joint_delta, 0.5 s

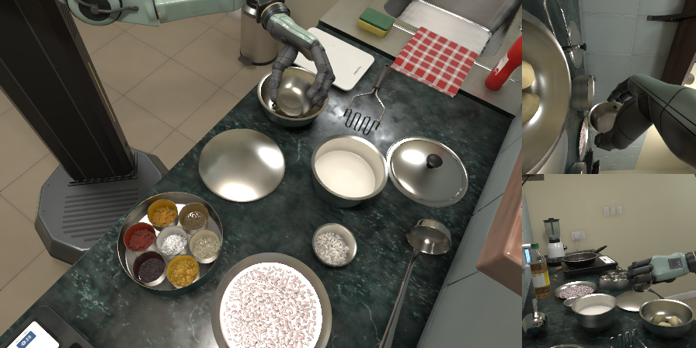R joints -95 34 58 -77 -81 30, 266 645 1048, 82 -29 -50, 48 82 32, 75, tips 19 10 148, 27 106 150, 6 102 150, -16 99 145. Torso joints 762. Camera 767 447 1610, -49 14 -86, 17 98 7

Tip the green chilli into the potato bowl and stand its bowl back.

R550493527497480677485t501517499i499490500m500493499r500501500
